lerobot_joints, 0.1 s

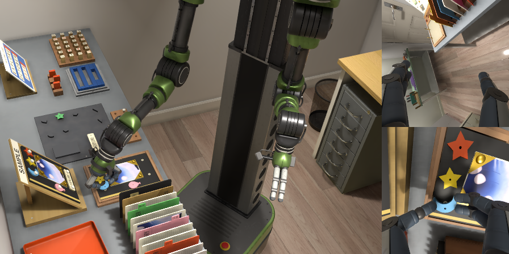R joints -6 9 76 -16 -49 -158, 584 -195 20, -1 -4 -100, -99 17 0, 29, tips 0 -23 129, 12 23 130, -12 23 130. L joints 26 -19 138 0 -110 -1, 404 374 240, 69 32 -65, -59 -28 -76, 126, tips 0 75 145, 12 -74 147, -12 -74 147. Torso joints 740. Base. Camera 1414 688 1434, -62 -40 -68, -60 80 8
{"right_j1.pos": -6.1, "right_j2.pos": 9.4, "right_j3.pos": 76.4, "right_j4.pos": -15.9, "right_j5.pos": -48.6, "right_j6.pos": -158.4, "right_grip.pos": 23, "right_thumb_x.pos": 0.0, "right_thumb_y.pos": -23.2, "right_thumb_z.pos": 128.6, "right_index_x.pos": 11.5, "right_index_y.pos": 23.0, "right_index_z.pos": 130.1, "right_middle_x.pos": -11.5, "right_middle_y.pos": 23.1, "right_middle_z.pos": 130.1, "left_j1.pos": 25.8, "left_j2.pos": -18.5, "left_j3.pos": 138.1, "left_j4.pos": 0.4, "left_j5.pos": -110.1, "left_j6.pos": -0.8, "left_grip.pos": 100, "left_thumb_x.pos": 0.0, "left_thumb_y.pos": 75.2, "left_thumb_z.pos": 145.4, "left_index_x.pos": 11.5, "left_index_y.pos": -74.1, "left_index_z.pos": 146.5, "left_middle_x.pos": -11.5, "left_middle_y.pos": -74.1, "left_middle_z.pos": 146.5, "t1.pos": 740.4, "forward.pos": 0.0, "left.pos": 0.0, "turn_left.pos": 0.0}

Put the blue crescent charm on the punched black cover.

{"right_j1.pos": -5.9, "right_j2.pos": 9.9, "right_j3.pos": 74.4, "right_j4.pos": -16.1, "right_j5.pos": -47.6, "right_j6.pos": -158.2, "right_grip.pos": 11, "right_thumb_x.pos": 0.0, "right_thumb_y.pos": -21.2, "right_thumb_z.pos": 127.4, "right_index_x.pos": 11.5, "right_index_y.pos": 21.0, "right_index_z.pos": 129.4, "right_middle_x.pos": -11.5, "right_middle_y.pos": 21.9, "right_middle_z.pos": 129.7, "left_j1.pos": 25.8, "left_j2.pos": -18.5, "left_j3.pos": 138.1, "left_j4.pos": 0.4, "left_j5.pos": -110.1, "left_j6.pos": -0.8, "left_grip.pos": 100, "left_thumb_x.pos": 0.0, "left_thumb_y.pos": 75.2, "left_thumb_z.pos": 145.4, "left_index_x.pos": 11.5, "left_index_y.pos": -74.1, "left_index_z.pos": 146.5, "left_middle_x.pos": -11.5, "left_middle_y.pos": -74.1, "left_middle_z.pos": 146.5, "t1.pos": 740.4, "forward.pos": 0.0, "left.pos": 0.1, "turn_left.pos": 0.0}
